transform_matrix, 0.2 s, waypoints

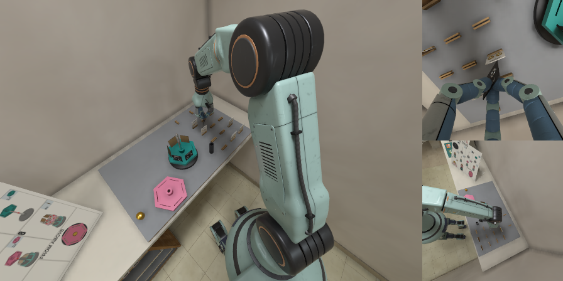R 522 -33 995, 4 -1 -100, 56 83 1, 0, tips 0 -10 146, 7 4 146, -6 4 146. Base. Camera 38 176 1498, 52 -27 -81, -46 -89 0
matrix: -0.830 0.556 0.040 0.522 0.556 0.831 -0.009 -0.033 -0.038 0.014 -0.999 0.995; gripper: 0.000; thumb: 0.000 -0.010 0.146; index: 0.007 0.004 0.146; middle: -0.006 0.004 0.146
base: 0.000 0.000 0.000

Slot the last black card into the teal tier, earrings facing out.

matrix: -0.961 0.275 0.004 0.447 0.275 0.961 -0.028 0.052 -0.012 -0.026 -1.000 1.002; thumb: 0.000 -0.003 0.143; index: -0.001 -0.001 0.142; middle: 0.002 -0.001 0.141
